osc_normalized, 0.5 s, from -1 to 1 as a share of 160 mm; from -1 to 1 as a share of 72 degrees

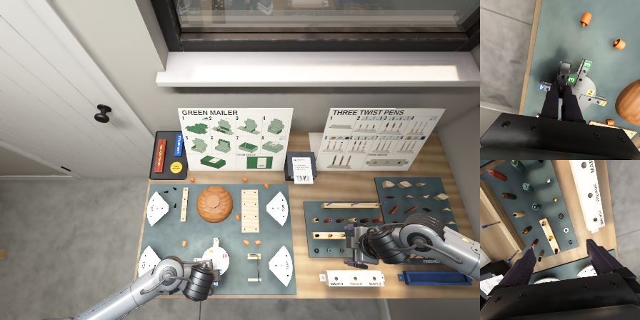R 220 -359 1029, 0 0 -100, -99 17 0, 94. L 129 108 953, 0 0 -100, 99 11 0, 12. Base. Head 0 69. Camera 216 0 1813, 36 0 -93, 0 -100 0

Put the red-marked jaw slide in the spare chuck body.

[0.000, 0.000, 0.000, 0.000, 0.000, 0.000, -1.00, 0.205, -0.711, -0.058, -0.006, 0.003, -0.078, 1.00, 0.000, 0.000, 0.000, 0.000, 0.000]
